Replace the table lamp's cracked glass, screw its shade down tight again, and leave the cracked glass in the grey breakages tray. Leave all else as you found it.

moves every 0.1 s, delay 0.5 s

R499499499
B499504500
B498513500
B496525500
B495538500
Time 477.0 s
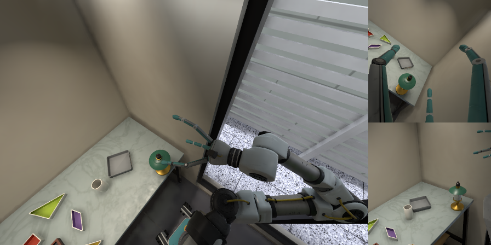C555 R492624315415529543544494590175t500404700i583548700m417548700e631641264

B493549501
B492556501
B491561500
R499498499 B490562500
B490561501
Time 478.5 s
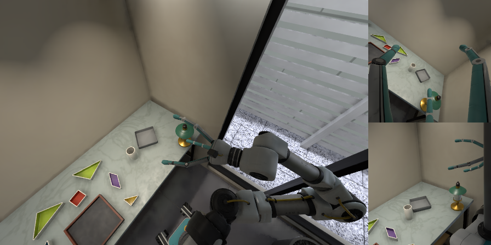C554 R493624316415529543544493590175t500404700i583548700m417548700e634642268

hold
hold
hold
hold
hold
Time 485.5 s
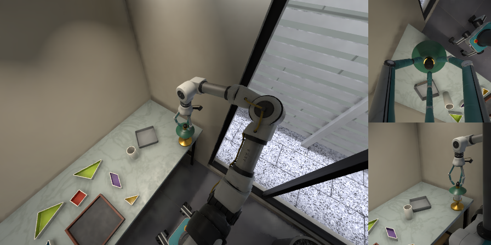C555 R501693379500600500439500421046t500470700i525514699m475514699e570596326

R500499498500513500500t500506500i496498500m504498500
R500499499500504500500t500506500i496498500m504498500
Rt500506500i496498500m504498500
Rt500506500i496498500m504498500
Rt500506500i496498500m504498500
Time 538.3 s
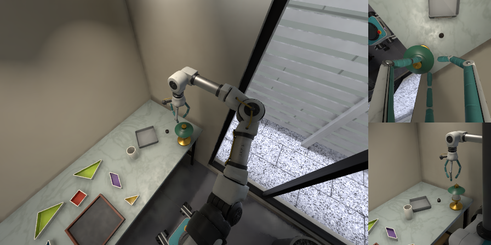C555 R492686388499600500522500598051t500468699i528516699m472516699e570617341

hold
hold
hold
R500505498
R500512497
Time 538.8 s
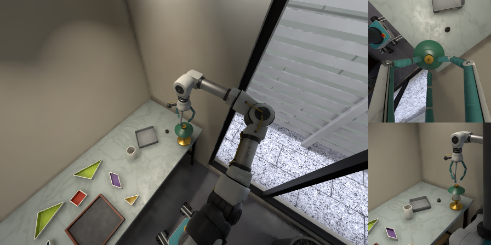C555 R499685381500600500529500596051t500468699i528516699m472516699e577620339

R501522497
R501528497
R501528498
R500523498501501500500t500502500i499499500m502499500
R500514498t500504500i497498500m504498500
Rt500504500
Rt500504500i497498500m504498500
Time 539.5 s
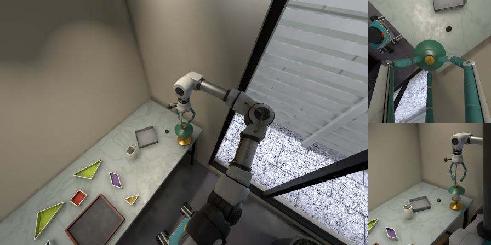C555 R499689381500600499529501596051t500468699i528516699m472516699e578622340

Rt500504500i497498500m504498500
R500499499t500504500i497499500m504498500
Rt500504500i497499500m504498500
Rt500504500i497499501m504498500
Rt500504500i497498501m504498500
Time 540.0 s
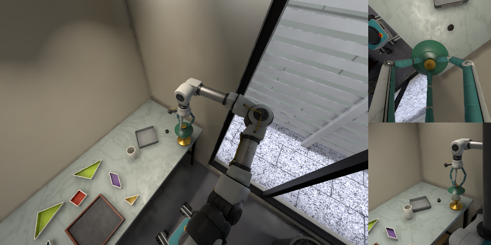C555 R499698380500600500530500595045t500471699i525514699m476514699e579625340

Rt500504500i497498500m504498500
Rt500499500i496497500m504497500
Rt500502499i496498499m503498499
Rt500508498i490494497m509494497
R500497498t500514496i484492494m515492494
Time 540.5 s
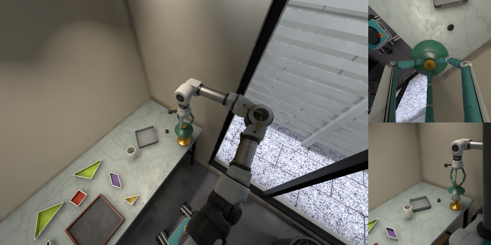C555 R499698381500600500530500595033t500478699i521512699m482511699e579625340

R500491498t500515495i483490493m517491493
R500483498t500513496
R499475498t500510497i486491495m513491495
R500468498t500508498i488493496m510492496
R500460498500499500500i487493496m511492496
R498454497500498500500t500510497i486492495m513491495
R489453489500496500500t500512496i484490494m515491494
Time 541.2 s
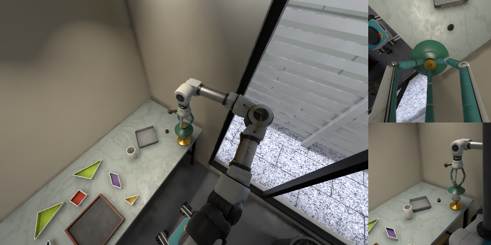C555 R499697380500600500530500595026t500481699i518511699m484510699e579625340

R477456480500494500500t500513496i483490494m516490494e482480498
R463469469500493500500
R453484461500493500500
R448502457500493500500
R450517457500492500500
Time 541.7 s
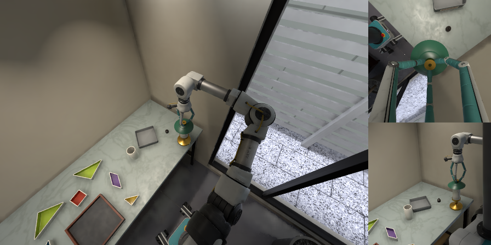C555 R499685380500600500529500596027t500480699i518511699m484509699e578620339

R458534464500492500500
R468548472499492501500
R479560481499493501500
R487566487499493501500
R491569490500493501500e491524516
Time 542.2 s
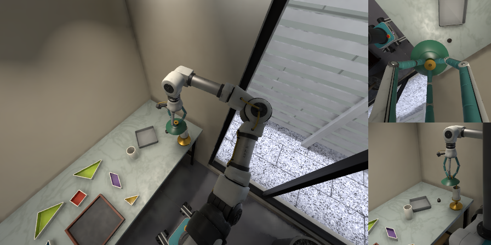C555 R485675369500600500521500598026t500481699i518511699m484510699e568610338

R492569491500493501500e491525516
R493570492500493501500e487525516
R493569492500493500500e484525516
R494566493500494500500e482522514
R494561493500495501500e482523513
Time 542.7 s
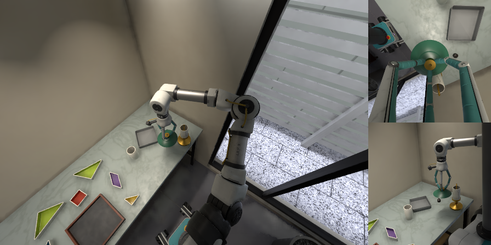C555 R473694359501600500511500599026t500481699i518511699m484510699e559611342

R496549495500496501500
R498535496
R499520497
hold
hold
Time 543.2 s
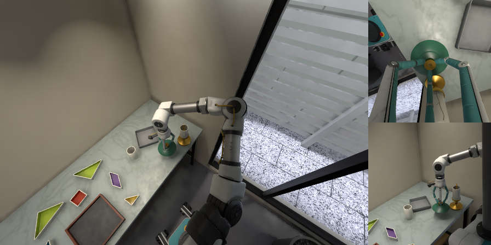C555 R470722357501600500501500600026t500481699i518511699m484510699e553620347

hold
hold
Rt500506498i491495497m508494497
Rt500500501i500500501m500500501
Rt500499500i501500500m499500500
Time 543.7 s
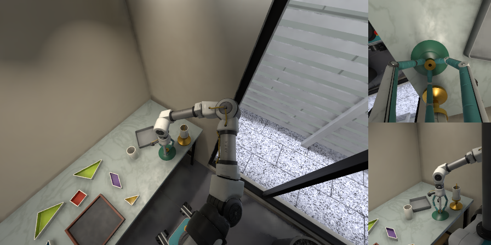C555 R469737355500600499498501600026t500481699i518511699m484510699e549624350

Rt500499500i501501500m499501500
Rt500498499i502501499m499501499
R500498499t500497500i502501500m498501500
R501490499501500500500t500491500i507504500m492505500
R502479499502501501500t500497500i502501500m496502500
R509464498504505503500t500493500i505503500m493504500
R517454498507509505500t500497501m496502500
R525451498509513508500t500491501i507504500m492504500
R530453498512515509500t500497500i503501500m497501500
R532456498513517510500t500493500i506503500m494503500e563508481
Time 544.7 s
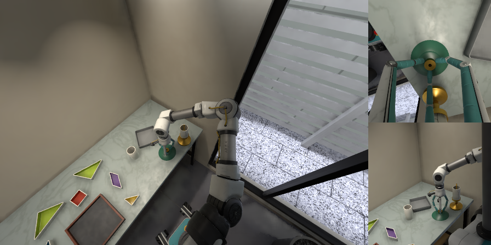C555 R469736356500600500498500600037t500475699i522513699m480512699e549624350

R532459499513518510500t500498500i502501500m498501500
R531461502513518511500t500493500i506504500m493504500
R530462505513518511500t500498500i502502500m498501500
R529463509514518510500t500493500i506504500m494504500
R528465513514519510500t500498500i503501500m498501500
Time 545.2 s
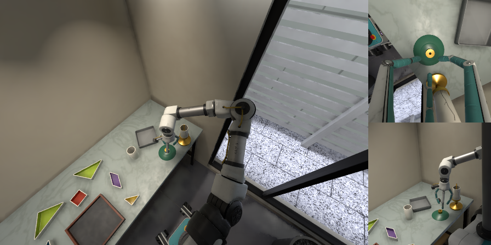C555 R475720356492599510510491599057t500465700i530517699m470517699e565620345

R526466517514519510500t500493500i507503500m493504500
R525468521514519510500t500498500i502501500m498501500
R523470525514518510500t500494500i505503500m494503500
R522472527514518510500
R518476525512515509500m497502500
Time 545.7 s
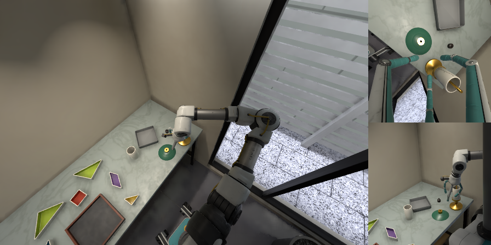C555 R486705360482594530536478591070t500458700i535521699m464521699e587629337

R514481521510512507500
R508488513506508504500
R504493506
hold
R500497500501501500500
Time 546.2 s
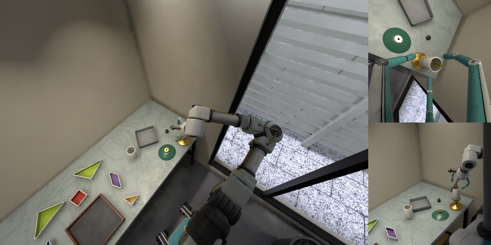C555 R496692371479583552561470573086t500450700i542524699m457525699e598648335

hold
hold
hold
hold
hold
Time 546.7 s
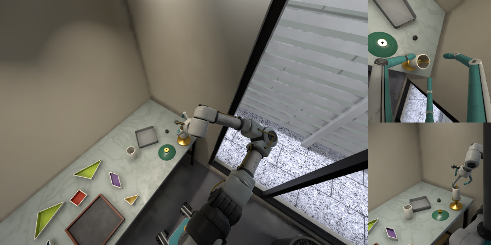C555 R500687377480577561571468563088t500450700i543525699m456525699e598658335

R498498498
R497498498
hold
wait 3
R497506502
R496515505
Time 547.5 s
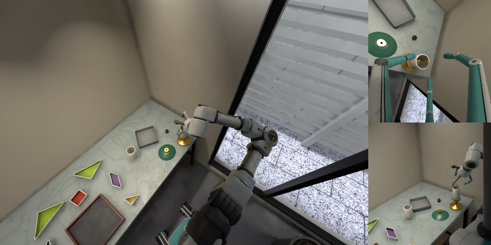C555 R500687377480577561571468563088t500450700i543525699m456525699e598657335

R494526510
R493532513
R493532513
R494527511t500503500i498499500m502498500
R496517507t500508500i493496500m507496500
R497508503t500512500i490494500m510494500e501510499
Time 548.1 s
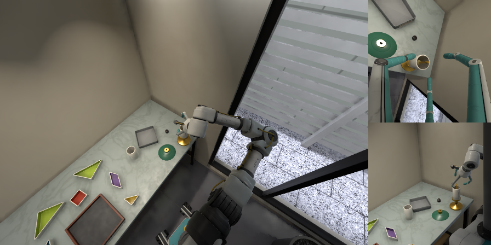C555 R499689378481577561571468563088t500450700i543525699m456525699e598657336

Rt500512500i490494500m510494500e501506499
Rt500512500i490494500m510494500
Rt500499500i490494500m500501500
Rt500503499i497499499m504496499
Rt500508498i494497498m511491497
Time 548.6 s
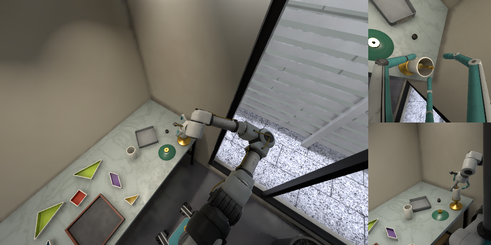C555 R498701383481577561571468563081t500453700i541523699m459524699e598664336

Rt500515497i489494496m518488496
Rt500515497i488493497m518488496
Rt500516497i491494498m518484496
Rm517482495
Rm516482495
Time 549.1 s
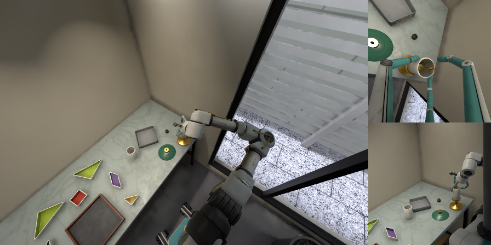C555 R497701383480577561571468563059t500462700i526515699m466521700e598663336

R499496498i499500500
R499488498
R499477498m515481495
R499462499
R499450499
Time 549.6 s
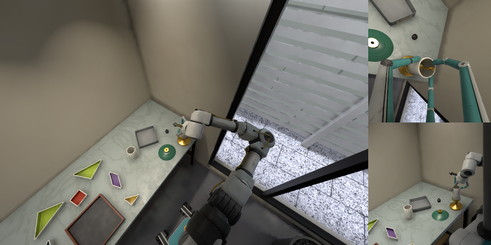C555 R497702383480577561571468563045t500466699i513507695m470522699e598664335

R499441498m515480495
R498436498
R499434498
R498433498500498500500
R494434499500495500500e496465491
